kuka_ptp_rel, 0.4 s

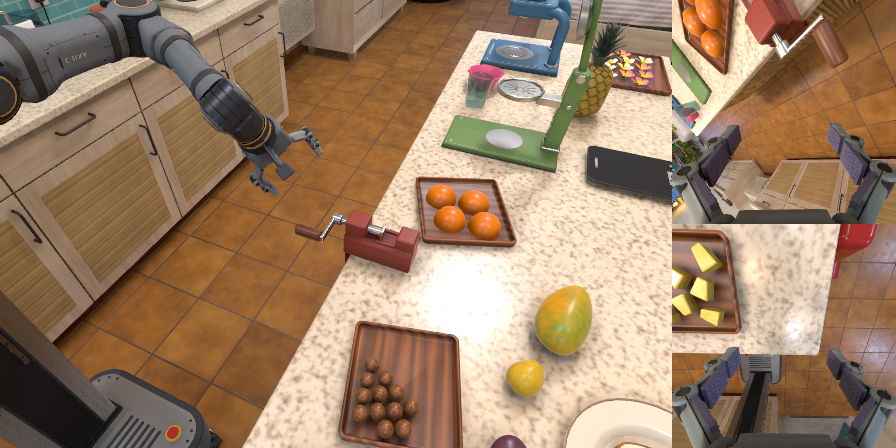R joints 54 0 59 0 -112 0, 640 -215 105, 0 0 -100, 0 -100 0, 106. L joints -7 89 120 53 -91 -4, 436 498 153, 18 51 -84, -53 -67 -52, 106. Torso joints 778. Camera 782 -64 651, -30 65 -70, 91 41 -1

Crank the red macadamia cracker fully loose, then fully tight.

R: PTP_REL {A1 -0.03, A2 -0.01, A3 -0.03, A4 -0.01, A5 0.06, A6 0.00}
L: PTP_REL {A1 -6.74, A2 -20.82, A3 3.29, A4 -32.32, A5 1.32, A6 -5.12}
